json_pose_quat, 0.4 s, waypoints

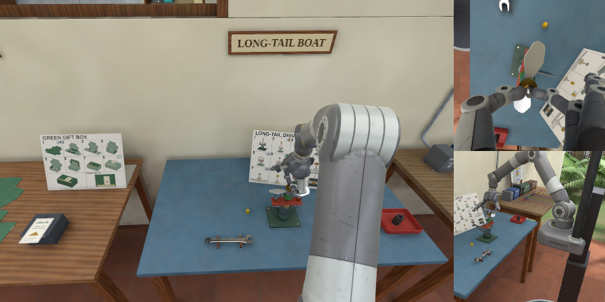R 649 -140 227, 7 2 -100, 97 23 8, 10, tips 0 -19 158, 30 111 168, 0 14 160, -30 109 169. Base. Camera 26 154 927, 78 -2 -63, -3 -100 0
{"arm": {"position": [0.649, -0.140, 0.227], "rotation": [0.024, 0.619, 0.785, 0.029], "gripper": 0.010, "thumb": [0.000, -0.019, 0.158], "index": [0.030, 0.111, 0.168], "middle": [0.000, 0.014, 0.160], "ring": [-0.030, 0.109, 0.169]}, "base": [0.000, 0.000, 0.000]}

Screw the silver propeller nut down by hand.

{"arm": {"position": [0.649, -0.141, 0.226], "rotation": [0.033, 0.886, 0.461, 0.016], "gripper": 0.000, "thumb": [0.000, -0.016, 0.156], "index": [0.030, 0.102, 0.173], "middle": [0.000, 0.007, 0.156], "ring": [-0.030, 0.110, 0.168]}}
